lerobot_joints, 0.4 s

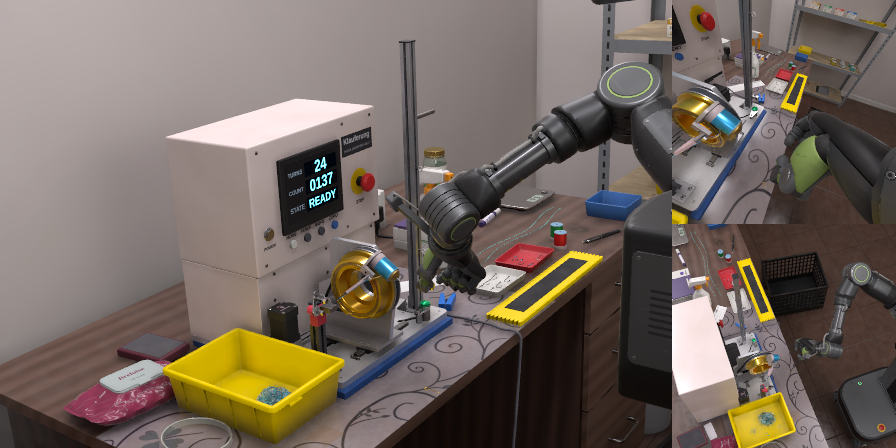R joints 130 38 44 112 -101 -83 172, 510 -177 188, 46 7 -88, -8 -99 -12, 10, tips 19 32 97, 21 68 97, 6 50 71, -12 46 64, -26 44 58. Torso joints 748. Camera -223 962 763, 60 -73 -32, -79 -61 -6
{"j1.pos": 129.5, "j2.pos": 38.0, "j3.pos": 43.7, "j4.pos": 112.3, "j5.pos": -101.5, "j6.pos": -83.1, "j7.pos": 171.9, "grip.pos": 12, "thumb_x.pos": 18.6, "thumb_y.pos": 32.4, "thumb_z.pos": 97.0, "index_x.pos": 20.6, "index_y.pos": 68.1, "index_z.pos": 97.4, "middle_x.pos": 6.3, "middle_y.pos": 50.0, "middle_z.pos": 70.7, "ring_x.pos": -12.1, "ring_y.pos": 46.1, "ring_z.pos": 63.7, "little_x.pos": -26.0, "little_y.pos": 43.8, "little_z.pos": 58.0, "t1.pos": 747.8}

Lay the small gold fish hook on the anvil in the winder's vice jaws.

{"j1.pos": 121.4, "j2.pos": 35.3, "j3.pos": 48.3, "j4.pos": 106.2, "j5.pos": -101.0, "j6.pos": -90.2, "j7.pos": 172.4, "grip.pos": 12, "thumb_x.pos": 18.7, "thumb_y.pos": 32.2, "thumb_z.pos": 97.1, "index_x.pos": 20.4, "index_y.pos": 68.3, "index_z.pos": 97.4, "middle_x.pos": 6.2, "middle_y.pos": 50.0, "middle_z.pos": 70.8, "ring_x.pos": -12.1, "ring_y.pos": 46.2, "ring_z.pos": 64.0, "little_x.pos": -26.0, "little_y.pos": 43.8, "little_z.pos": 58.8, "t1.pos": 747.4}
